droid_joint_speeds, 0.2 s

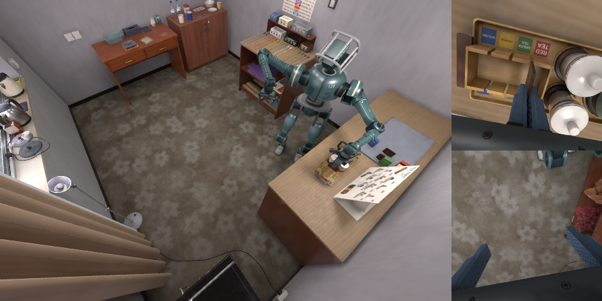R joints -7 111 12 127 109 -81 39, 325 -342 204, 0 0 -100, 0 100 0, 110. L joints 74 45 -72 74 77 -93 96, 553 322 88, 1 0 -100, -94 35 -1, 3. Torso joints 365. Base. Camera 1489 2 1298, -45 -30 -84, -52 86 -3

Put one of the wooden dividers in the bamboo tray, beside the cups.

[0.00, -0.01, -0.01, 0.01, -0.01, 0.01, 0.00, 0.00, -0.09, -0.01, -0.09, -0.04, -0.02, 0.18, -0.01, 1.00, 0.005, 0.000, 0.000, 0.00]
